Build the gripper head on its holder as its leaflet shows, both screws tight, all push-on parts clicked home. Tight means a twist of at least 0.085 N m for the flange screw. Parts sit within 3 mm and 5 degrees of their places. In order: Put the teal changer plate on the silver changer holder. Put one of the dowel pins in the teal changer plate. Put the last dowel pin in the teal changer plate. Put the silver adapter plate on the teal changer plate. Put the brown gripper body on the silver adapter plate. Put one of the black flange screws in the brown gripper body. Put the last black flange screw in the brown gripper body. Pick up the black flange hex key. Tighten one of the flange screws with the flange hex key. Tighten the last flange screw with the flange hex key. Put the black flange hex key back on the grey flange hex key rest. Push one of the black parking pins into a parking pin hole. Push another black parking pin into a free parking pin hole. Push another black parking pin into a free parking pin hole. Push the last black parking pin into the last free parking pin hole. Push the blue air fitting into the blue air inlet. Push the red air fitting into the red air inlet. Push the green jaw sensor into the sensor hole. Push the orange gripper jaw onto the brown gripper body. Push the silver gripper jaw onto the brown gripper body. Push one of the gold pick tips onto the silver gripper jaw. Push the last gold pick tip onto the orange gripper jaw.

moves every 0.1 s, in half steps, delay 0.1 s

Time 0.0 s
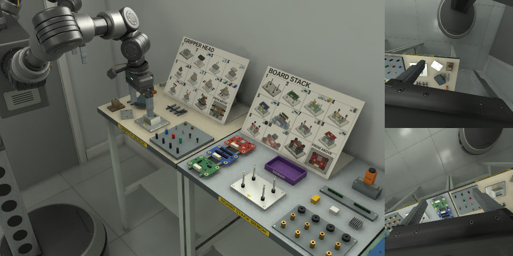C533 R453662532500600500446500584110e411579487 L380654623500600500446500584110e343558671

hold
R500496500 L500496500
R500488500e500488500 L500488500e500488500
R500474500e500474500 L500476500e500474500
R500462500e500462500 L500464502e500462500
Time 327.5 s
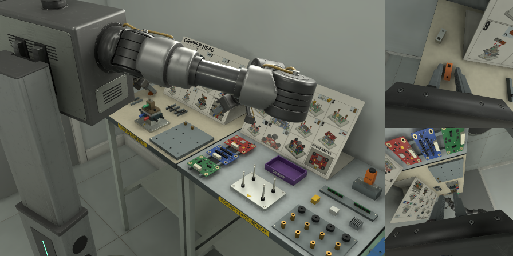C533 R518669538455571554424500435021e549603440 L446725685550576541564500423029e362650623

L500508500
L500506500
hold
hold
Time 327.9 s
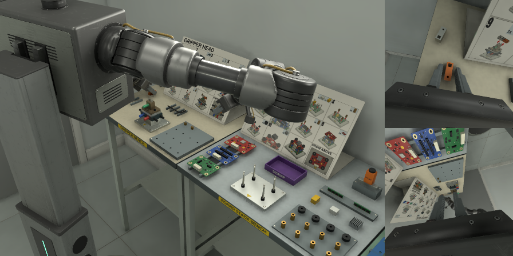C533 R518669538455571554424500435021e549603440 L446727685550576541564500423029e363650623

L500498500500500500471
hold
hold
hold
hold
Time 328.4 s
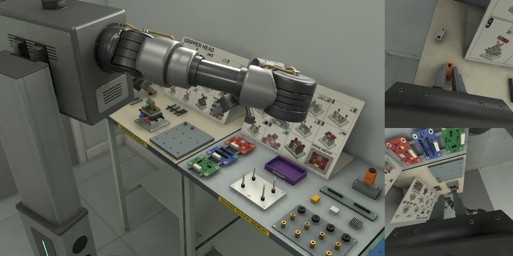C533 R518669538455571554424500435021e549603440 L446726685550576541564500423015e363650623

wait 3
L500492500
L498482499
L498460499
L499438494
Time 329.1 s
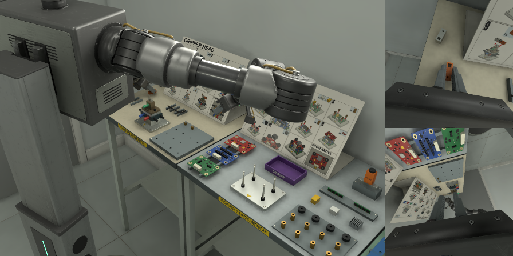C533 R518669538455571554424500435021e549603440 L446724685550576541564500423014e362650623

L497418483e457484514
L491406470e450484512
L489402459e453482512
L488406450e458482512
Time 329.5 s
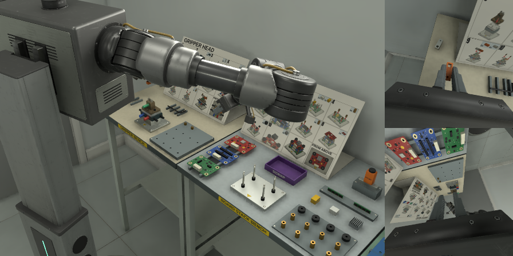C533 R518669538454571554424500435021e549602440 L445707681550576542564500423014e354647626

L485430437
L481456422
L476478404
L474494393
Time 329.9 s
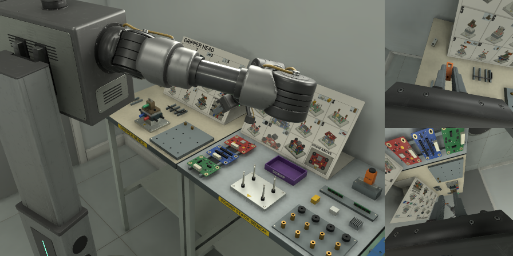C533 R518669538454571554424500435021e549603440 L442693667550576542564500423014e345645627

L473500387
L474502390
L480502416
L488504443
